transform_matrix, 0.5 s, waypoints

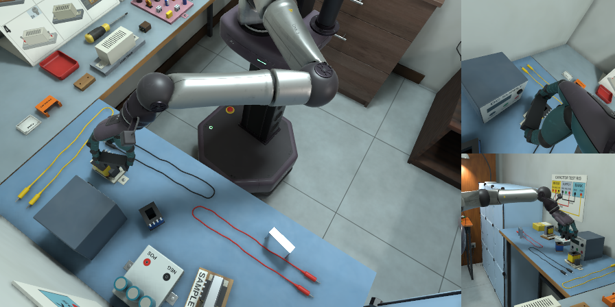R 647 23 140, 20 14 -97, 54 -84 -1, 60, tips 16 14 124, 23 90 128, 6 88 125, -10 42 56, -22 41 51. Camera 767 441 839, -40 -28 -87, -65 76 6
matrix: 0.819 0.537 0.203 0.647 0.519 -0.844 0.136 0.023 0.244 -0.006 -0.970 0.140; gripper: 0.060; thumb: 0.016 0.014 0.124; index: 0.023 0.090 0.128; middle: 0.006 0.088 0.125; ring: -0.010 0.042 0.056; little: -0.022 0.041 0.051

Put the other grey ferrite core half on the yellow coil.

matrix: 0.953 0.187 0.237 0.655 0.180 -0.982 0.048 -0.043 0.242 -0.003 -0.970 0.109; gripper: 0.045; thumb: 0.015 0.034 0.122; index: 0.023 0.088 0.128; middle: 0.006 0.070 0.122; ring: -0.010 0.042 0.057; little: -0.021 0.041 0.052
